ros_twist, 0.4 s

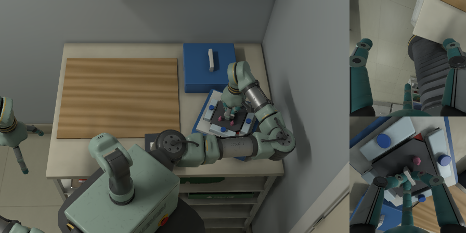R 52 -605 952, -2 3 -100, 66 75 1, 4, tips 0 -9 145, 14 8 147, -6 2 146. L 449 56 1085, 0 0 -100, 0 -100 0, 142, tips 0 82 147, 71 -41 147, -71 -41 147. Base. Camera -339 267 2362, 32 -43 -84, -76 -65 4

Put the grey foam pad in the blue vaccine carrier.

right_twist: {linear: {x: 0.009, y: -0.009, z: 0.038}, angular: {x: 0.00, y: 0.00, z: 0.00}}
right_gripper: {position: 0.015}
right_thumb: {thumb_x: 0.000, thumb_y: -0.028, thumb_z: 0.004}
right_index: {index_x: 0.030, index_y: 0.018, index_z: 0.007}
right_middle: {middle_x: -0.032, middle_y: 0.014, middle_z: 0.005}
left_twist: {linear: {x: 0.000, y: 0.000, z: 0.000}, angular: {x: 0.00, y: 0.00, z: 0.00}}
left_gripper: {position: 0.142}
left_thumb: {thumb_x: 0.000, thumb_y: 0.000, thumb_z: 0.000}
left_index: {index_x: 0.000, index_y: 0.000, index_z: 0.000}
left_middle: {middle_x: 0.000, middle_y: 0.000, middle_z: 0.000}
cmd_vel: {linear: {x: 0.000, y: 0.000}, angular: {z: 0.000}}
